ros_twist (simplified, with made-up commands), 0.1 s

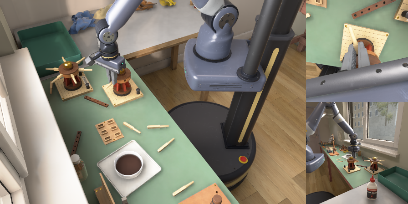R 475 147 111, 0 1 -100, 86 -52 0, 8. Base. Camera 302 968 833, 1 -70 -72, -100 -2 1

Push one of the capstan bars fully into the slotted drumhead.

twist: {linear: {x: 0.000, y: 0.000, z: 0.000}, angular: {x: 0.00, y: 0.00, z: 0.00}}
gripper: {position: 0.000}
cmd_vel: {linear: {x: 0.000, y: 0.000}, angular: {z: 0.00}}
